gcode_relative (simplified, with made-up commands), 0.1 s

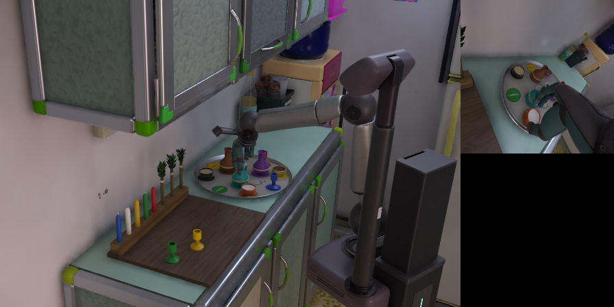R 526 133 124, 1 1 -100, 87 -50 0, 38, tips 15 20 124, 24 73 125, 6 74 125, -10 40 66, -22 39 59. Base. Camera -867 1236 976, 72 -55 -41, -60 -80 3

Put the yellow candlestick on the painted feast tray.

G91 G1 X-12.8 Y19.8 Z-1.5 A0.0 B0.0 C0.0 S38.2
